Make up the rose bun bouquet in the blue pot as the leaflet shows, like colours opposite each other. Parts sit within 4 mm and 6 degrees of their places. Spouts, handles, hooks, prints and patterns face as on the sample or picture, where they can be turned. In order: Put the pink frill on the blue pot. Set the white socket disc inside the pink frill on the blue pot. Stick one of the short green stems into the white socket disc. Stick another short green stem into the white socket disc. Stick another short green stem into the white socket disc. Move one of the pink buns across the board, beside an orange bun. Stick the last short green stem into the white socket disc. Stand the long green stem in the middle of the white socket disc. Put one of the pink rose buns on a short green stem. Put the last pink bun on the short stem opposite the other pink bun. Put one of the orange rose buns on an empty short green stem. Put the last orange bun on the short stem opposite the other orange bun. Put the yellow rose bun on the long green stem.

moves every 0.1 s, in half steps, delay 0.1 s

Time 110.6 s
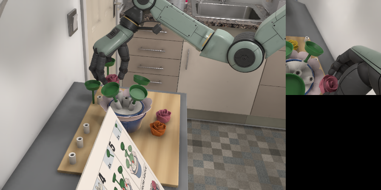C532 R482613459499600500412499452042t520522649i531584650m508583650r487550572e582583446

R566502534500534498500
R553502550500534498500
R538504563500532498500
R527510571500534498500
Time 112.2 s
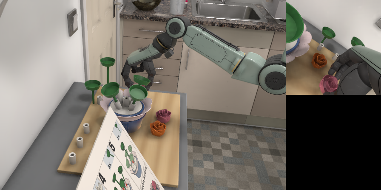C532 R503635485500600500403500522041t520523649i531584650m508583650r487550572e606596441

R498518498
R498522498
R500518500
R500514500
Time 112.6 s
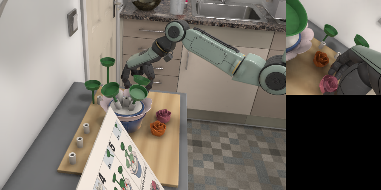C532 R502639485500600500403500522041t520523649i531584650m508583650r487550572e606596440

R500510500
R500504500500500502500
R500502500
hold
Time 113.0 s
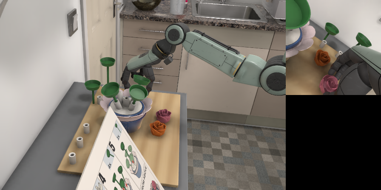C532 R502640485500600500402500522041t520523649i531584650m508583650r487550572e606596440

hold
R500502500500498500500t500503500m500499500
R500502500500494500500t500499500i500501500m500500501
Rm500501500
Rt500499500
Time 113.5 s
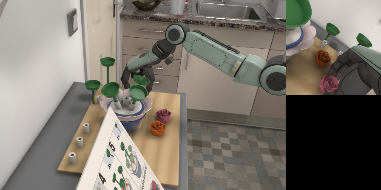C532 R502640485499600500402499520042t520522649i531584650m508583650r487550572e606596440

Rt500499500i500501500m500501499
Rt500499500i500502500m500502500
Rt500495500i500506500m500505500
R500496500t500492500i500510500m500511500r500499504
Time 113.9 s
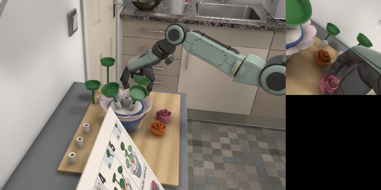C532 R502641485500600500402500520046t520521649i531586650m508585650r487550572e606596440

R500480500t499490500i500512500m500513500r500499506
R502458500t499489500i500512500m500513500r500499506
R512434496i500510500m500510500r500499504
R518418489500502500500
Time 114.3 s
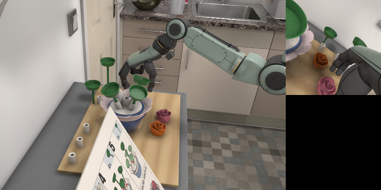C532 R503634485499600500402499520071t519509649i531600650m508600650r487549578e606596441

R513410482500506498500t500499500r500500502
R496410476500506498500t500501500r500500501
R461424474498506500500
R429446473498508500500
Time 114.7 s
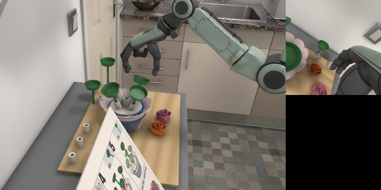C532 R504615481499600500403499523078t519507649i531604650m508604650r487548580e604595441

R409468474500508500500
R401488477500508500500
R400502479500506500500
R400510481500506502500
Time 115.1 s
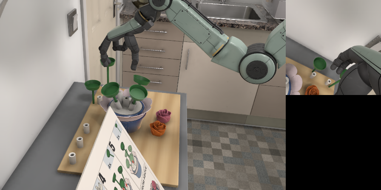C532 R483609475500600500404500529077t519508649i531604650m508604650r487548580e589588442

R408526484501508504500
R423540484501506504500
R450544490502504502500
R477538498
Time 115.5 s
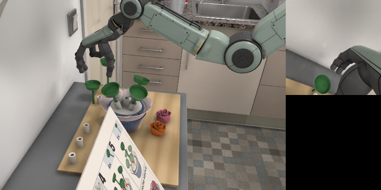C532 R465615472499600500406500534077t519508649i531604650m508604650r487548580e576580442

R496524499501502504500
hold
hold
hold
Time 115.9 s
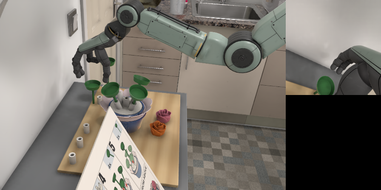C532 R463619472498600500406498535077t519508649i531604650m508604650r487548580e575579441

hold
hold
R498514500t500503500i500497500m500497500
R498528498t500507500i500493500m500493500
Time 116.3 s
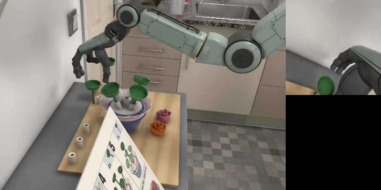C532 R463620472498600500406498535077t519508649i531604650m508604650r487548580e575579441

R498532498t500510500i500490500m500490500
R500528500t500511500i500489500m500489500
R500518500t500511500i500490500m500494500
Rt500503500i500495500m500495500
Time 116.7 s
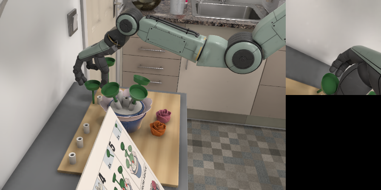C532 R463626471498600500406498535055t519519649i531593650m508593650r487548580e575580441

R500500500t500498500i500496500m500496500
Rt501501499i499498499m500498499
Rt501508499i499497499m500498499r500500497
Rt501513498i499496499m500498499r500500496
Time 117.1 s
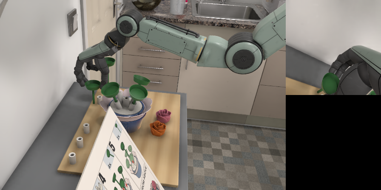C532 R463627471498600500406498535051t519519649i531589650m508590650r487548580e576580440

Rt500511499
Rt500511499i500493500m500495500r500500497
Ri500493499m500494499r500500497
Ri500492499m500493499r500500497
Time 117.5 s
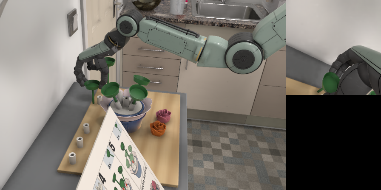C532 R463627471498600500406498535048t519522648i531589650m508590650r487548575e576580440

R500496500r500501497
R500492500t501512498i499494499r500501497
R500478500
R502462500m500495499r500501497
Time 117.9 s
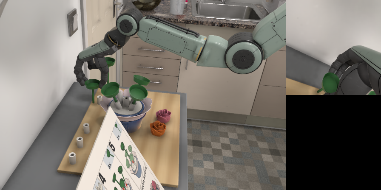C532 R463625471498600500406498535048t519521649i531588650m508589650r487549571e576580441

R504444497497502496500
R507434495495504493500
R520432485488510488500r500501498
R536438474483516482500
